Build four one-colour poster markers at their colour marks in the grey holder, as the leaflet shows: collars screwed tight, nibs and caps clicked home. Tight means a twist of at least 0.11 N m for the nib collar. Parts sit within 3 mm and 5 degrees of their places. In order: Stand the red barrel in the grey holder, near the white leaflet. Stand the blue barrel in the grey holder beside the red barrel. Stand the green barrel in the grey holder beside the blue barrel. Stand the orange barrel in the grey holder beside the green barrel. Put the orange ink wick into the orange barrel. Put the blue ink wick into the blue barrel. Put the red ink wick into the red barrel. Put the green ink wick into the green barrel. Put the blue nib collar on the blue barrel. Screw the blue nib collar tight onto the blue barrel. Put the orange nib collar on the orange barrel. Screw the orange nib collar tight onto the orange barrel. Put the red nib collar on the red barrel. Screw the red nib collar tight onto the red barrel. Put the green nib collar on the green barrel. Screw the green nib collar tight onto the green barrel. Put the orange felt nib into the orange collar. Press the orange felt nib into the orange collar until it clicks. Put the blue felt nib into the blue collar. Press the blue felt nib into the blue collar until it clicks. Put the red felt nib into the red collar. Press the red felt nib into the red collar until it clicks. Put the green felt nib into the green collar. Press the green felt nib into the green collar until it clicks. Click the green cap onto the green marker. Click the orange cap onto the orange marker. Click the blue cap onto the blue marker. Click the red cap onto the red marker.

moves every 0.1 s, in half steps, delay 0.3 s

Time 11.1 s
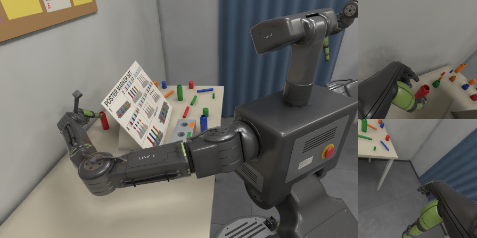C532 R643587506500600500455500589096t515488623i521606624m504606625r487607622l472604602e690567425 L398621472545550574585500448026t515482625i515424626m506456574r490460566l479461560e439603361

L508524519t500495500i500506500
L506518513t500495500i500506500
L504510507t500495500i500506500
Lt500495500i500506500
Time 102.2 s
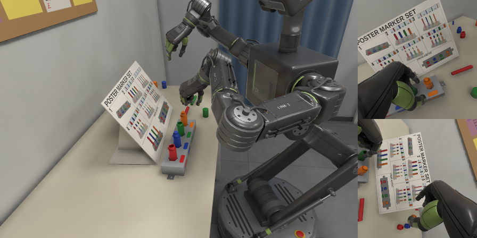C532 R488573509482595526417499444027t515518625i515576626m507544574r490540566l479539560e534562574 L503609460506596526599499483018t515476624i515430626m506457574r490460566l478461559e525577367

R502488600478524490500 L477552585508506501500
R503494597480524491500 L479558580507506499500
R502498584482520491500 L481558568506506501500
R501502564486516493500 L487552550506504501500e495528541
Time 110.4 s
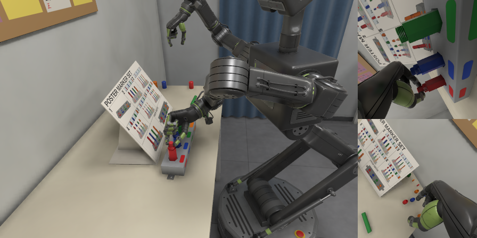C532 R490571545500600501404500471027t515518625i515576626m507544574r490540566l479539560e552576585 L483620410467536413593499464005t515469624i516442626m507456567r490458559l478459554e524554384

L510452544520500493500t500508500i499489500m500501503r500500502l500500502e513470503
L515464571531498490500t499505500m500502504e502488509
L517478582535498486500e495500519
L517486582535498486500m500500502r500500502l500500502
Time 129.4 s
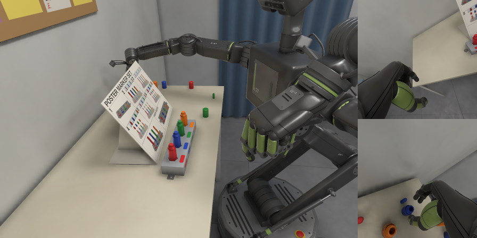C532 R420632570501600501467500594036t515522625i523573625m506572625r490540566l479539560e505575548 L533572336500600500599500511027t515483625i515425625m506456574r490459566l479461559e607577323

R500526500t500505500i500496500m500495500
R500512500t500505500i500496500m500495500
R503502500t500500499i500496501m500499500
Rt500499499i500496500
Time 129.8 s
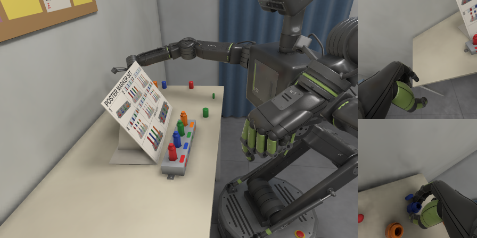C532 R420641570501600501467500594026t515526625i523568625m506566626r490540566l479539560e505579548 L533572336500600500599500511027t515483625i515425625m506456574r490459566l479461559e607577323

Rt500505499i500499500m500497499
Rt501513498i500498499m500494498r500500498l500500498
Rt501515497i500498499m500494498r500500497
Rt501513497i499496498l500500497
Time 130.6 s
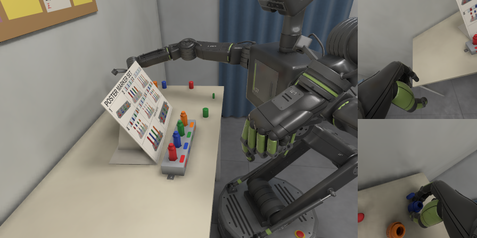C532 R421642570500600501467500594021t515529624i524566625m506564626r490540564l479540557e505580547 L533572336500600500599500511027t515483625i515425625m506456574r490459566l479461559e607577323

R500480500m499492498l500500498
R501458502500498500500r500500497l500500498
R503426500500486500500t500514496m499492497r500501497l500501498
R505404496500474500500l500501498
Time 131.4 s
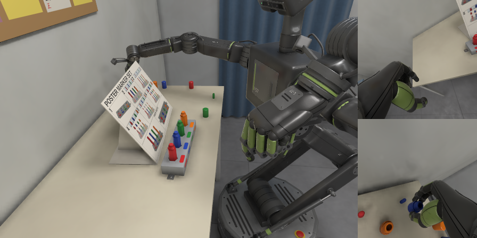C532 R421625570500600501455499589021t515529625i524565625m506563626r491541557l479541552e508573552 L533572336500600500599500511027t515483625i515425625m506456574r490459566l479461559e607577323

R517396467500466500500r500501499e524464516
R520400462500466500500r500502499e523466512
R524404457500466500500e520468509
R527410451500466500500e518470506
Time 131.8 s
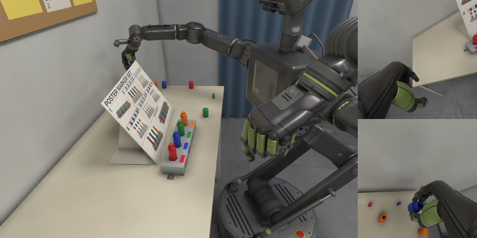C532 R423602565500600501433499574020t516529624i524565625m506563625r490542556l478542551e514563558 L533572336500600500599500511027t515483625i515425625m506456574r490459566l479461559e607577323

R529416442500466500500e516470500
R534420435499464498500
R535426429499464498500
R537432425500466500500
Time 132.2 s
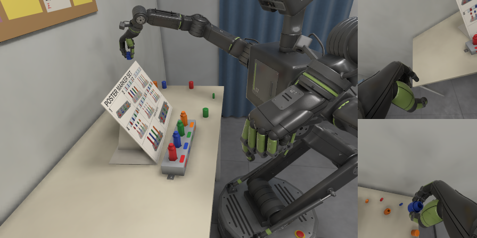C532 R428582554499600501416499554020t516529624i524565625m506563625r490543556l478542551e519556560 L533572336500600500599500511027t515483625i515425625m506456574r490459566l479461559e607577323

R540442420500466500500 L501498502
R542446416500466500500e507474489
R543456414500466497500e505474488
R543462412499466498500
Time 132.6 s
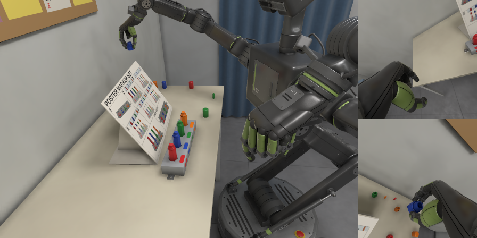C532 R435567538499600501405499530020t516529624i524565625m506563625r490543556l478542551e521550559 L533572336500600500599500511027t515483625i515425625m506456574r490459566l479461559e607577323

R545470410499466498500
R547478409500464500500
R545486408500466500500e496486483
R545492405499466498500t500516495e493486480
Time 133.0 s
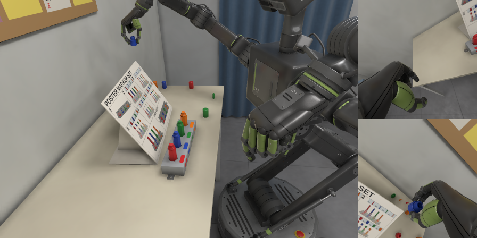C532 R444557518499600500400499504020t516529624i524565625m506563625r490543556l478542551e522545556 L533572336500600500599500511027t515483625i515425625m506456574r490459566l479461559e607577323

R545498408499466498500e491490479
R545506408499464498500e488494479
R545514408499466498500e486498477
R545520408499466498500e484500474
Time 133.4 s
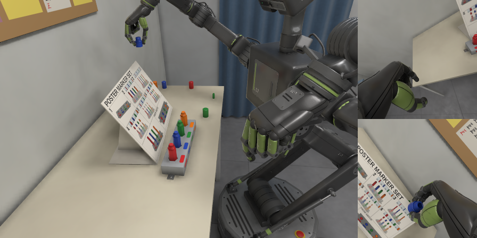C532 R453555496499600501402500478020t515529624i524565625m506563625r490543556l478542551e521543553 L533572336500600500599500511027t515483625i515425625m506456574r490459566l479461559e607577323

R543526412500466500500e481502474
R543532412500464500500e478506474
R543540414499466498500e477510472
R540548417499466498500e477512472
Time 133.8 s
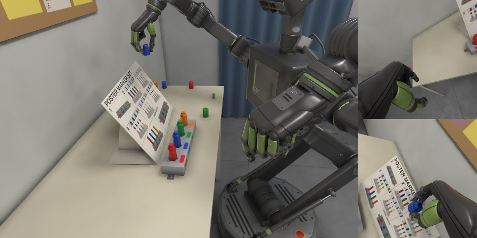C532 R462558475500600501412500453020t515529624i524565625m506563625r490543556l478542551e518542547 L533572336500600500599500511027t515483625i515425625m506456574r490459566l479461559e607577323

R537552422497466500500e476516471
R538558427497466500500e473522471
R536568431499464498500e472528469
R531572435499466498500
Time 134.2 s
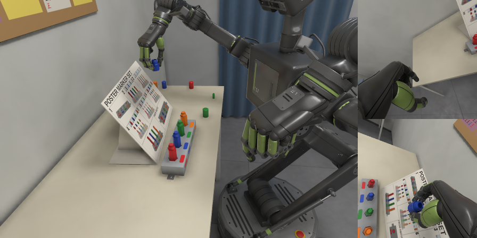C532 R471568456500600501427500432020t515529624i524565625m506563625r490543556l478542551e513543541 L533572335500600500599500511027t515483625i515425625m506456574r490459566l479461559e607577323

R530578439499466498500
R528584446497466500500
R524590454497466500500
R522590461500466500500e475550474
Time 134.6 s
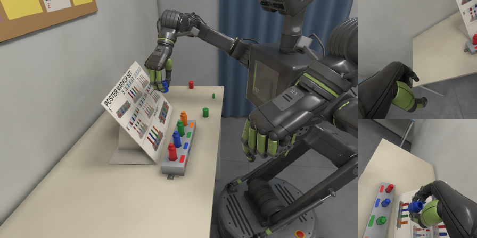C532 R478583440500600500447500415020t515529624i524565625m506563625r490543556l478542551e507549534 L533572336500600500599500511027t515483625i515425625m506456574r490459566l479461559e607577323

R516586469500468500500e479546475
R512578477499472498500e484544484
R507546489497484500500e491528489
R504514499e497510497
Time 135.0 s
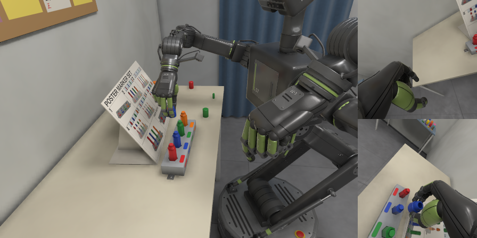C532 R483603429500600501471501404020t515529624i524565625m506563625r490543556l478542551e500560527 L533572336500600500599500511027t515483625i515425625m506456574r490459566l479461559e607577323

Re500502500
R501496504500500500500
hold
hold
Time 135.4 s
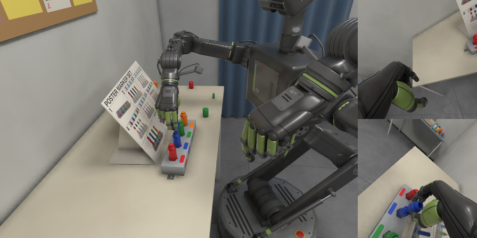C532 R484612427500600500481500402020t515529624i524565625m506563625r490543556l478542551e498566525 L533572336500600500599500511027t515483625i515425625m506456574r490459566l479461559e607577323

hold
R501498502
R501504502
R501514502501500502500
R503520503
R503518503503500500500
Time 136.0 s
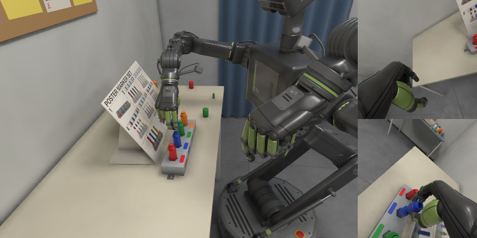C532 R484612427500600500481500402020t515529624i524565625m506563625r490543556l478542551e498566525 L533572336500600500599500511027t515483625i515425625m506456574r490459566l479461559e607577323

R501514502
R501512502
R501514502
R500516503
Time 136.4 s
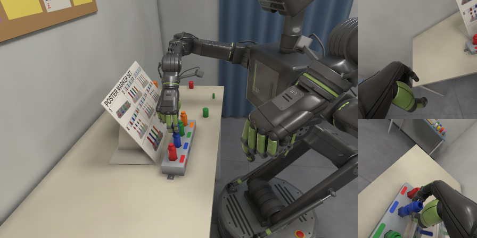C532 R484616427500600501481501402020t515529624i524565625m506563625r490543556l478542551e498567525 L533572336500600500599500511027t515483625i515425625m506456574r490459566l479461559e607577323

R501514502
hold
hold
hold
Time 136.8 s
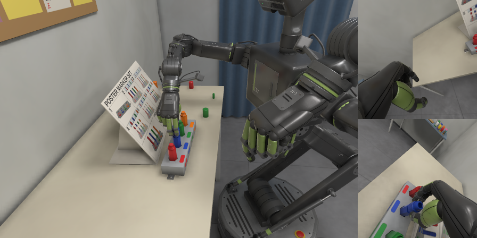C532 R484619427500600502481502402020t515529624i524565625m506563625r490543556l478542551e497569524 L533572336500600500599500511027t515483625i515425625m506456574r490459566l479461559e607577323

R500502503498520501500
R500502503497544500500
R503500503497562500500
R503502503500574500500
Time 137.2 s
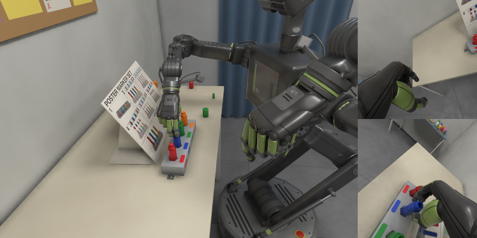C532 R484620427500600502479501402020t515529624i524565625m506563625r490543556l478542551e497569524 L533572336500600500599500511027t515483625i515425625m506456574r490459566l479461559e607577323

R503502503500584500500
R501502502500592500500
R501502502500598500500
R503502503501600502500
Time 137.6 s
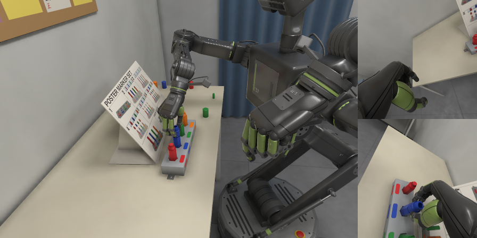C532 R484620427500600501436501423020t514529624i524565625m506563625r490543556l478542551e498564523 L533572336500600500599500511027t515483625i515425625m506456574r490459566l479461559e607577323

R501502502501600502500
R501500502501600502500e513490403
R501500502500600500500
R501500502500600500500
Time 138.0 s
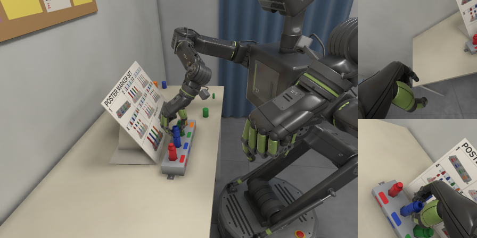C532 R485620427501600500401501485020t514529624i524565625m506563625r490543556l478542551e498559508 L533572335500600500599500511027t515483625i515425625m506456574r490459566l479461559e607577323

R501498502500600500500
R501498502500600500500
R503498500502588499500e521512438
R503500500502566499500t502516496i498493498
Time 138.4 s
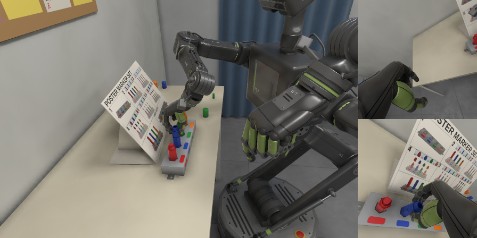C532 R485620427500600499418501557020t514529624i524564625m506563625r490543556l478542551e501559490 L533572335500600500599500511027t515483625i515425625m506456574r490459566l479461559e607577323

R501498502500540500500t501508498i499496499m500495498
Rt500499500i501500500m500499500e510490487
R501500502500500500500t500498500i501502500m500502500
Rt500496500i500504500m500504500
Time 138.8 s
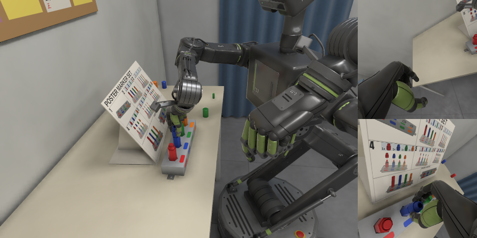C532 R485620426501600500463501593020t514529624i523565625m506564625r490543556l478542551e504562477 L533572335500600500599500511027t515483625i515425625m506456574r490459566l479461559e607577323

R501498502500486500500t500496500i500504500m500504500
R501498502500466500500t500497500i500503500m500503500e492502515
R500498503500438500500i500501500m500503500r500499502l500499501
R500498503498412501500r500496504l501497503
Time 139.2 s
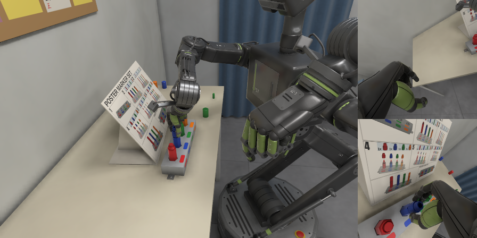C532 R485620426501600500462501593028t514525624i524568625m506567625r490543556l478542551e505561476 L533572335500600500599500511027t515483625i515425625m506456574r490459566l479461559e607577323

R501498504498398501500t501500500r500498506l501498505e486472564
R504500505500394500500i500501500r500499503
R503500503500392500500r500500502l500500502
R503500503500394500500r500500502l500500502
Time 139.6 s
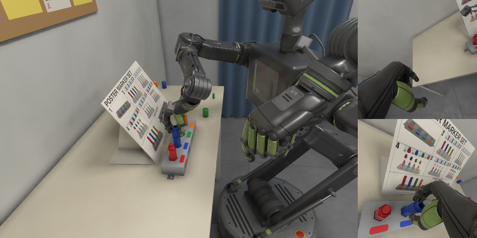C532 R485620426500600500416501554031t514523624i524569625m506570625r490540559l479539554e502557487 L533572336500600500599500511027t515483625i515425625m506456574r490459566l479461559e607577323

R501500504500394500500
R500498503500392500500r500500502
R500496503499396498500r500500502l500500502e495530588
R500498503499406498500r500500502
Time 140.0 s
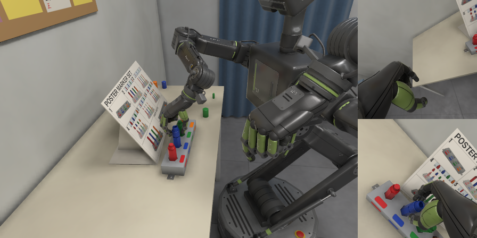C532 R485620427500600501403500476032t515523624i524570625m506570625r490541562l478539557e498558508 L533572336500600500599500511027t515483625i515425625m506456574r490459566l479461559e607577323

R498498501499412498500r500500502
R498498501499418498500r500500502l501500501
R497498503497422500500
R497496503497422500500
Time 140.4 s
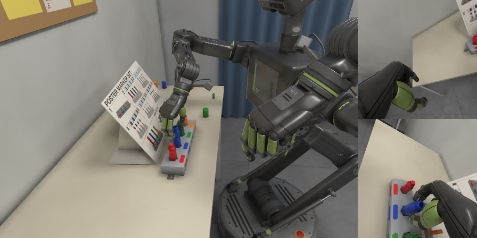C532 R485620427500600501438501421032t515523624i524570625m506570625r490541565l478539559e498563521 L533572336500600500599500511027t515483625i515425625m506456574r490459566l479461559e607577323

R498496501500418500500e488572479
R498498501500412500500e487596459 Le500500500
R497500503500406500500
R497500503500400500500t500502500i500499500m500498500
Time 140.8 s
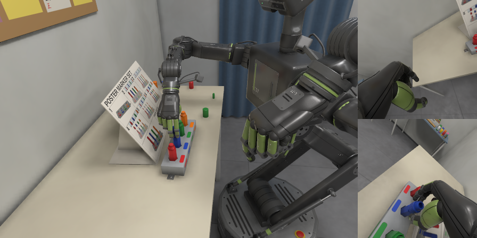C532 R484620427499600500493500400032t515523624i524570625m506570625r490541566l479539560e497572525 L533572336500600500599500511027t515483625i515425625m506456574r490459566l479461559e607577323

R501498502500408500500t500505500i500496500m500495500
R503498500498428501500
R501498502498458501500t500504500i500496500m500495500
Rt500504500i500496500m500495500
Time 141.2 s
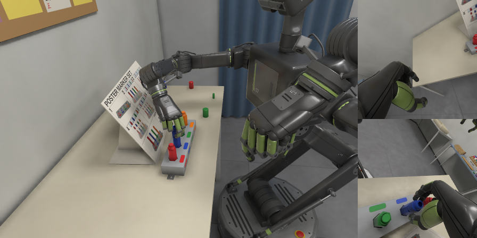C532 R484620427500600500560500420030t515524624i524570625m506569625r490541566l479539560e495586513 L533572336500600500599500511027t515483625i515425625m506456574r490459566l479461559e607577323

R501498504t500499500m501500500
R503498503501500502500t500504499i499500500m500498499
Rt501511497i499498499m500496498r500500497l500500498
R501498502500502500500t502517495i499495498m500493497l500500497
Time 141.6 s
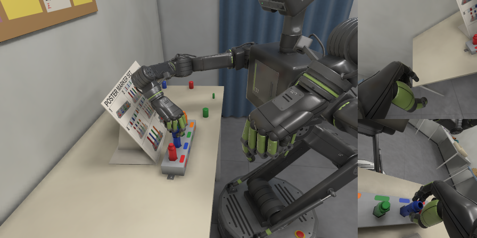C532 R484620427500600499579499438023t515527625i524566625m506564626r490541566l479539560e495586504 L533572335500600500599500511027t515483625i515425625m506456574r490459566l479461559e607577323

R500498503500520500500i499493498m500493497r500500497l501500497
R501498504500544500500t501515496m500492497r500500497l501501497
R501498504500574500500r500500497
R503498503500596500500l500500498e503486581
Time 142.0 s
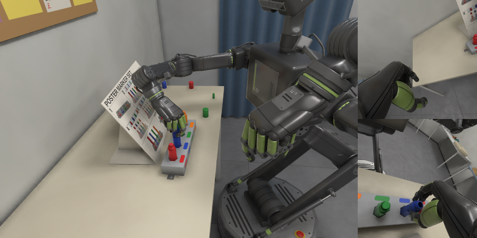C532 R484620427500600499575500434021t516530624i524566625m506564625r490541563l479539557e495586505 L533572335500600500599500511027t515483625i515425625m506456574r490459566l479461559e607577323

R503498503500600500500r500500497l500500498
R504498502497592500500
R503498500497588500500t501514496r500501497l500501498
R503498500500586500500
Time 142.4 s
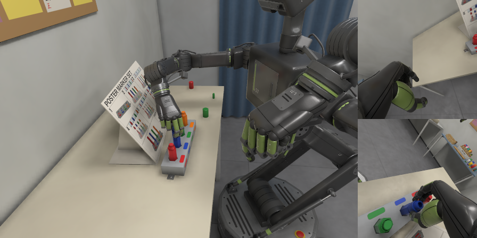C532 R484620427500600501520501402021t515530624i524566625m506564625r490540560l479540554e495584521 L533572336500600500599500511027t515483625i515425625m506456574r490459566l479461559e607578323

R504498502500586500500e500478497
R503498500500588500500r499501498l500501499
R503500500500592500500
R503500500500600500500
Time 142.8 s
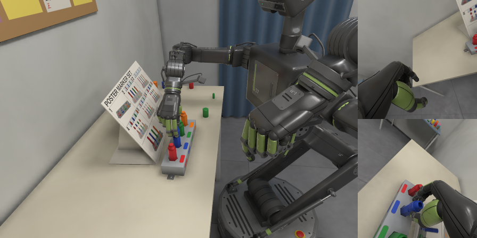C532 R484620427500600501464501407021t515530624i524566625m506564625r490541558l479540552e496579525 L533572336500600500599500511027t515483625i515425625m506456574r490459566l479461559e607577323

R503500500500604500500
R502500499500608500500
R502500499503610500500e511460394
R503500500503610500500e525430393
